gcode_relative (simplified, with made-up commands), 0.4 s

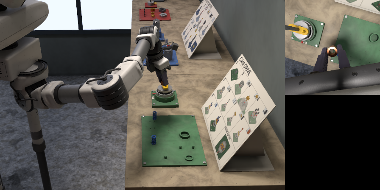R 651 314 1054, 22 23 -95, 71 -70 -1, 23. Base. Camera 924 -1001 1734, -23 84 -49, 97 26 -1

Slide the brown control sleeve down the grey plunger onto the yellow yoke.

G91 G1 X-12.1 Y73.2 Z8.0 A0.1 B-0.2 C16.1 S16.7
